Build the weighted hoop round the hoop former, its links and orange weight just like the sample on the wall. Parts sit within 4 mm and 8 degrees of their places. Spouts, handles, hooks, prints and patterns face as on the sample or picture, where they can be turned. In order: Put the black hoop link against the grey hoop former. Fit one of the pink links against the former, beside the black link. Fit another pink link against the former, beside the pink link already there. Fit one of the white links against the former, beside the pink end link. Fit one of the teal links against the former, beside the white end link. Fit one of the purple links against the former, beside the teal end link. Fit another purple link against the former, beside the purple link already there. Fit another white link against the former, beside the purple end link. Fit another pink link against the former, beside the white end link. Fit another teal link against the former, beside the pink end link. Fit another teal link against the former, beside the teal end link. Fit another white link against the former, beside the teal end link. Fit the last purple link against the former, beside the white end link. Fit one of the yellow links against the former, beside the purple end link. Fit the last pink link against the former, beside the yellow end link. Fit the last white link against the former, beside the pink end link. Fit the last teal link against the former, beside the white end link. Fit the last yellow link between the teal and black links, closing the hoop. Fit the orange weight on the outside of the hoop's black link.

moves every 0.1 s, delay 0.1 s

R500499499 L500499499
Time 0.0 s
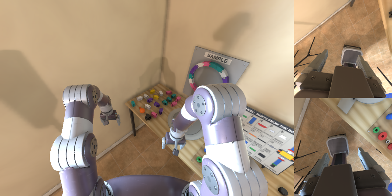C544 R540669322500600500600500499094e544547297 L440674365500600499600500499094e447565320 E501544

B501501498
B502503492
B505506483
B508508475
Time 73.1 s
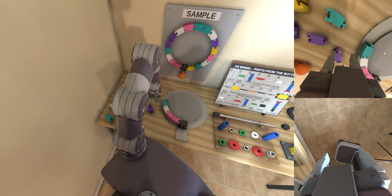C554 R617666219500600500474500403094e596542221 L507673369501600500600499498047e496556336 E540554

L431499504500503502500
L435500503
L441502503501502502500
L451505503501502501500
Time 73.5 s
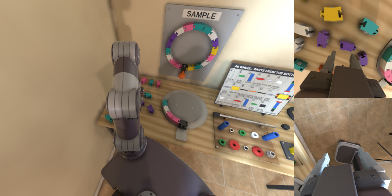C554 R617666219500600500474500403094e596542221 L479673370501600500600499495047e480556336 E540554

L462507503
L475507502500501501500
L485506501
L493503500
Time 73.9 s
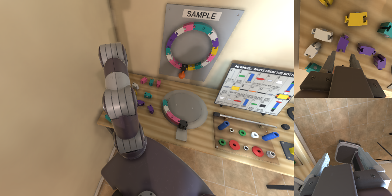C554 R617665219500600500474500403094e596542221 L466676371501600500600499492047e473559338 E540554

L497501500500500501500
hold
hold
hold
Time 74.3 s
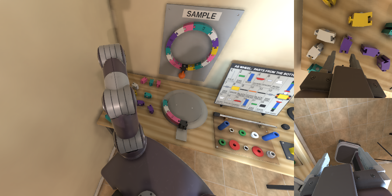C554 R617666219500600500474500403094e596542221 L464677371500600500600500492047e472560338 E540554

hold
L501499500
hold
hold
L500500499
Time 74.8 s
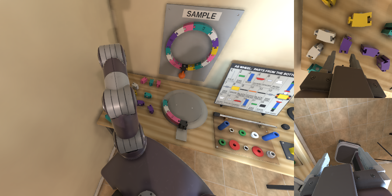C554 R617666219500600500474500403094e596542221 L465677371500600500600500492047e473559338 E540554

L501505499
L501511499500501500500
L501515500
L500515499
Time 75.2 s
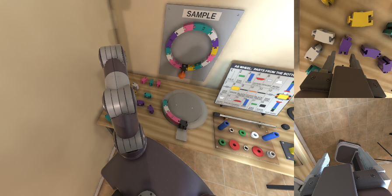C554 R617666219500600500474500403094e596542221 L465681371500600500600500491047e472562341 E540554

L500512499
L500509499
L500504500
hold
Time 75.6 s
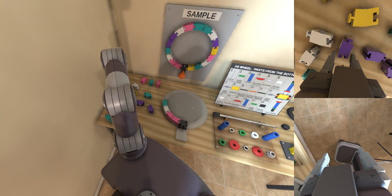C554 R617666219500600500474500403094e596542221 L465685371500600500600500491047e472566343 E540554

hold
L500500499500500500460
L500500499500500500460
L500499499500500500460
L500499500500500500490
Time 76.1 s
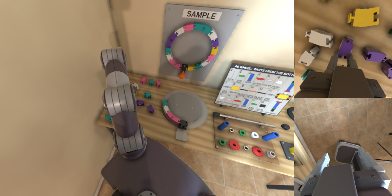C554 R617666219500600500474500403094e596542221 L465685371500600500600500491031e472566343 E540554

L500499500500500500490
L500499499500500500490
L500498499
L500491500
L500482500
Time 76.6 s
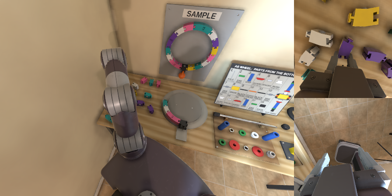C554 R617666219500600500474500403094e596542221 L465684371500600500600500491031e472565342 E540554

L501474500
L503471500
L511474501500501500500
L521480502500502500500
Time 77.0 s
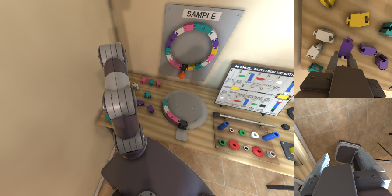C554 R617666219500600500474500403094e596542221 L467673372500600500600500491031e475557337 E540554

L534487503500503500500
L545491504500504499500
L554495505500505499500
L559498506500505499500
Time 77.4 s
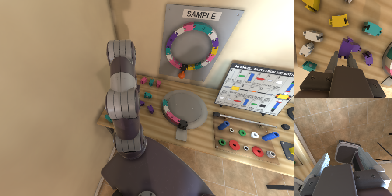C554 R617666219500600500474500403094e596542221 L485669373499600500599501486031e486554335 E540554

L561500506500505499500
L561500505500505499500
L561500505500505499500
L561500506500505498500
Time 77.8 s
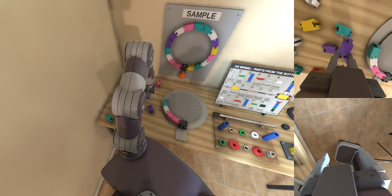C554 R617666219500600500474500403094e596542221 L510669376498600500598501478031e500556336 E540554

L558501506500505498500
L553502504500505499500
L543505504500504499500
L533507503501503499500
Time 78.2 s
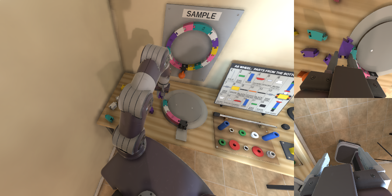C554 R617666219500600500474500403094e596542221 L532670378499600499596501472031e512561338 E540554

L522507502
L513506501500501499500
L506504500
hold
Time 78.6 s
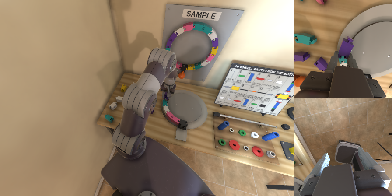C554 R617666219500600500474500403094e596542221 L539673379499600500595500470031e516565339 E540554

hold
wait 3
L498499500
hold
hold
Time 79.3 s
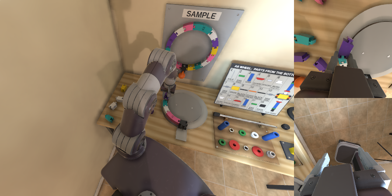C554 R617666219500600500474500403094e596542221 L539673379500600500595500470031e516565339 E540554

hold
L499501498
L498502496
L498502496501499500500
L498501498
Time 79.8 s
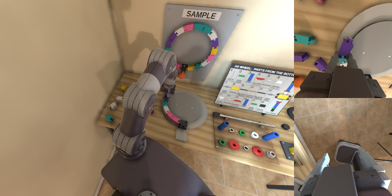C554 R617666219500600500474500403094e596542221 L539674378500600500595500470031e516565339 E540554

L499502499
L499503500
L500503500
L499503500
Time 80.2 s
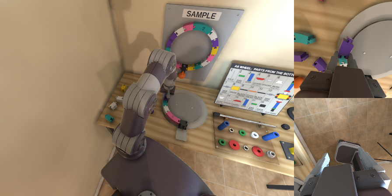C554 R617666219500600500474500403094e596542221 L538675378499600500596501471031e516565339 E540554

hold
L499500499
hold
hold
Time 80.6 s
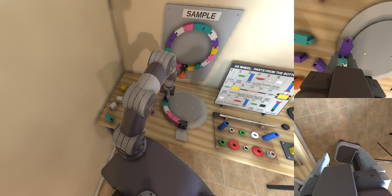C554 R617666219500600500474500403094e596542221 L538676378500600501596501471031e516566339 E540554

L499500499
L499501498
L500500498
L501500497499501500500
L501503498
L500506499
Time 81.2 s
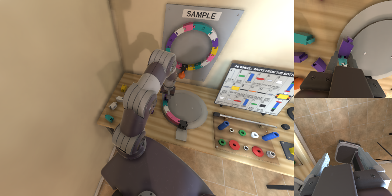C554 R617666219500600500474500403094e596542221 L539676377499600500595501470031e517566339 E540554

L499510499
L499512499
L498510499
hold
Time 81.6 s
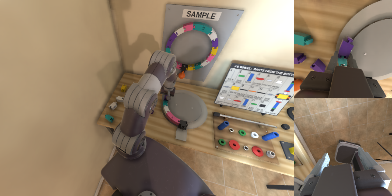C554 R617666219500600500474500403094e596542221 L539679378500600500595500470031e517568340 E540554

hold
hold
L499499500
hold
hold
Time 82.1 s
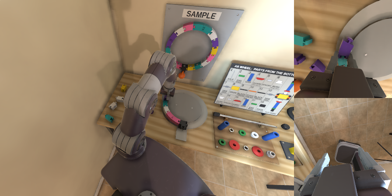C554 R617666219500600500474500403094e596542221 L539679377500600500595500470031e517568340 E540554

hold
L499500500500500500515
hold
hold
hold
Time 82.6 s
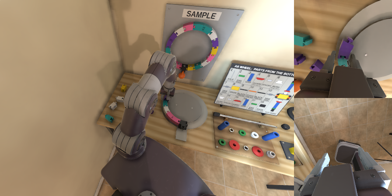C554 R617666219500600500474500403094e596542221 L539679377499600499595500470046e517568340 E540554

L500498499
L500490499
L500479499
L508482497
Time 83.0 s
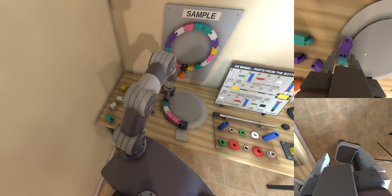C554 R617666219500600500474500403094e596542221 L539675377499600500595500470046e517565339 E540554

L521494495
L521506496
L511511498500500499500
L502513499
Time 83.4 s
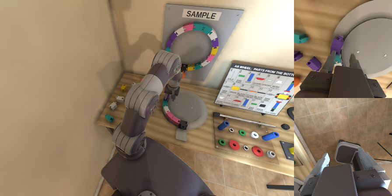C554 R617666219500600500474500403094e595542221 L546676376500600500595500470046e520567338 E540554

L497514499
L496516499
L497515499
L498512499
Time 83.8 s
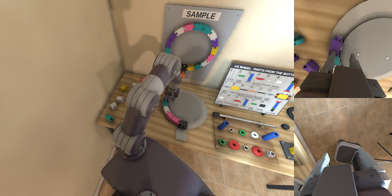C554 R617666219500600500474500403094e596542221 L546680376500600500595500470046e521570340 E540554

L498509499
L498508499
hold
L498503499
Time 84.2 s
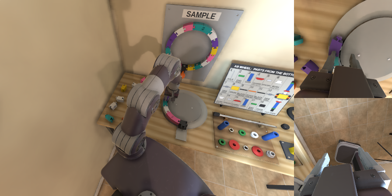C554 R617666220500600501474501403094e596542222 L546681377499600501595501470046e522571340 E540554

L497496499
L493490499500503499500
L488486500500507499500
L477487499500512500500
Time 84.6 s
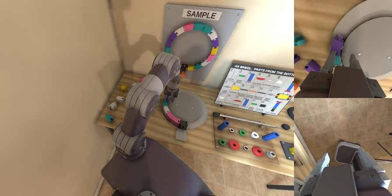C554 R617666219500600500474500403094e596542221 L544679376500600500594500467046e521569338 E540554

L468488499500517500500
L458490499500523500500
L450492499500528500500
L446495499500530501500
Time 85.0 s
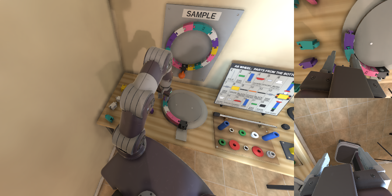C554 R617666219500600500474500403094e596542221 L527674376501600500578499438046e509561338 E540554

L445497499500530501500
L445498499500531501500
L445499499501531501500
L447500498501529501500
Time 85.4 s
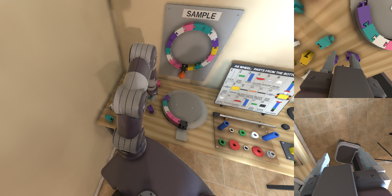C554 R617666219500600500474500403094e596542221 L504673375501600500543499410046e496558338 E540554

L450502498500527502500
L458504499500523502500
L467506499500519501500
L476507499500513501500
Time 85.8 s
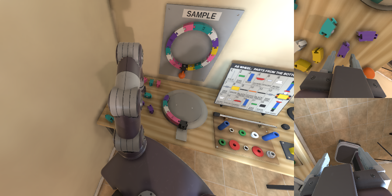C554 R617666219500600500474500403094e596542221 L487675375501600500510500400046e486558339 E540554

L485506499500508501500
L492504499
hold
L500500500
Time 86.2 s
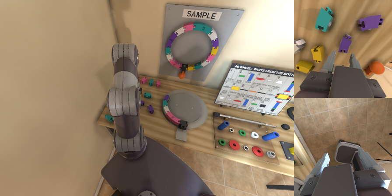C554 R617666219500600500474500403094e596542221 L483677375500600499503499400046e484560340 E540554

L500500500501500500500
hold
hold
L501505500500501500500
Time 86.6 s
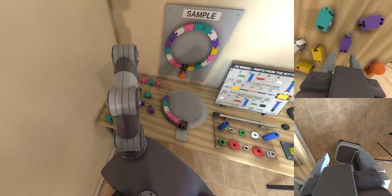C554 R617666219500600500474500403094e596542221 L483677375500600500503500400046e484560340 E540554

L501511500
L501515499
L500515499
L500513500
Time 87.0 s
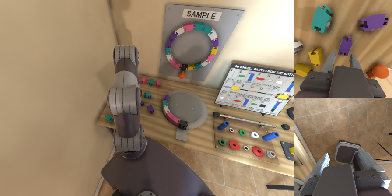C554 R617666219500600500474500403094e596542221 L483683375500600500502500400046e484564343 E540554

L500509499
L500504499
hold
hold
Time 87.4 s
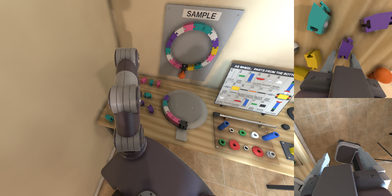C554 R617666219500600500474500403094e596542221 L483685375500600500502500400046e484566344 E540554

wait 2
L500499500500500500460
L500499500500500500460
L499500499500500500468
L499500499
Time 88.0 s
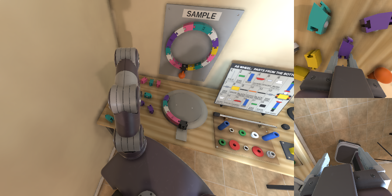C554 R617666219500600500474500403094e596542221 L483685375500600500502500400031e484566344 E540554

hold
hold
L500495500
L500487500
L500478500
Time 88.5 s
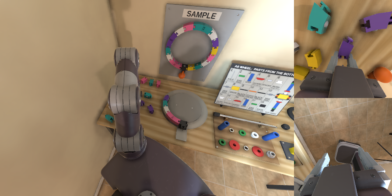C554 R617666219500600500474500403094e596542221 L483683375500600500502500400031e484564343 E540554

L501471500
L507471501500497500500
L516476503499493500500
L528483507499488500500
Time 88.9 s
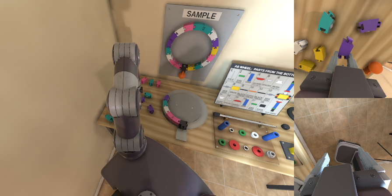C554 R617666219500600500474500403094e596542221 L486672376500600500507500400031e486557338 E540554

L540489510500484499500
L550494511500480499500
L557497513500477499500
L561499514500475499500
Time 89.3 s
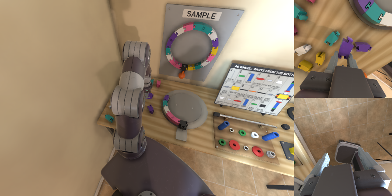C554 R617666219500600500474500403094e596542221 L506669380499600500534500406031e498558339 E540554

L562500514500474499500
L560501514500475498500
L556502513500477498500
L548504511501480499500
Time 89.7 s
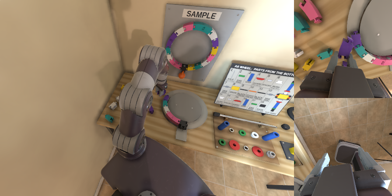C554 R617666219500600500474500403094e596542221 L531669386499600499566500425031e511564341 E540554

L539506509501484499500
L528507506500488499500
L517508504500492499500
L509506502501496499500
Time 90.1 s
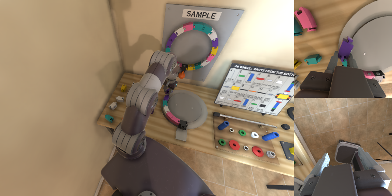C554 R617666219500600500474500403094e596542221 L544672389499600499578500438031e518571343 E540554

hold
L500500500
hold
hold
L498500499
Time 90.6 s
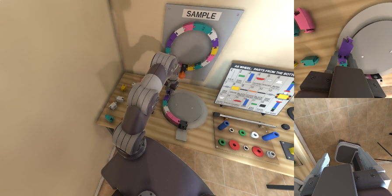C554 R617666219500600500474500403094e596542221 L545673390500600500579500439031e519572344 E540554

L496501498500499500500
L496502498
L498502499
L499502499
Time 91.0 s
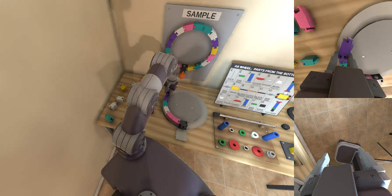C554 R617666219500600500474500403094e596542221 L544674389500600500580500440031e519572344 E540554

L499502499
L499503499
L499503499
L500502500
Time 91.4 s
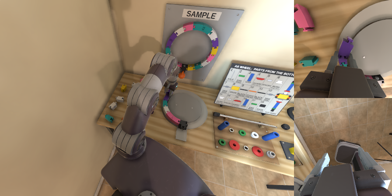C554 R617666219500600500474500403094e596542221 L544676389500600500580500440031e519573344 E540554

hold
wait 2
L499500499
L499501499
L500501499
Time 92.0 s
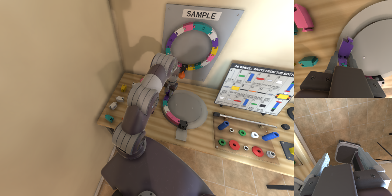C554 R617666219500600500474500403094e596542221 L544676389500600500580500440031e519573344 E540554

L501501500500501500500
L501504501
L501507500
L499511499500500499500
